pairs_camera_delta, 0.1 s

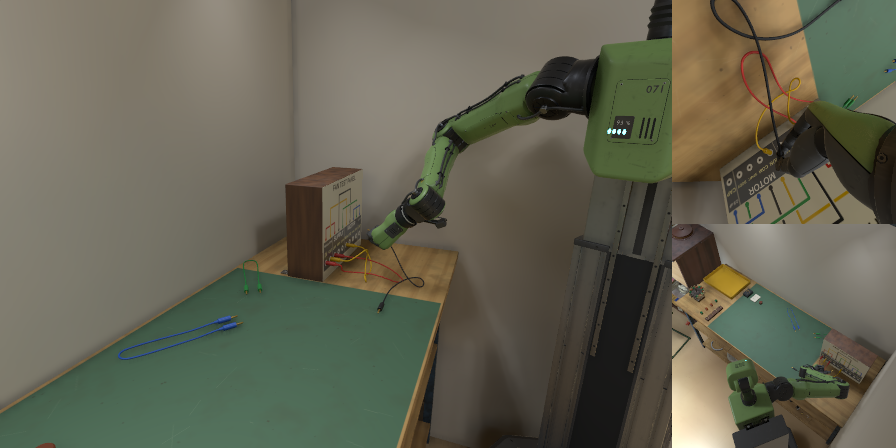R 120 30 1182, -28 -4 96, -61 78 -14, 0, tips 12 36 125, 16 57 126, 7 44 66, -10 42 58. Base. Camera 478, 1 -96 -28

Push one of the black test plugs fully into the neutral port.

position x=-13 y=+11 z=+4 rotation rx=-0.5 ry=-5.7 rz=-3.8 thumb thumb_x=+2 thumb_y=+10 thumb_z=-3 index index_x=+1 index_y=-9 index_z=-2 middle middle_x=+0 middle_y=+0 middle_z=+0 | base forward=+0 left=+0 turn_left=+0.0
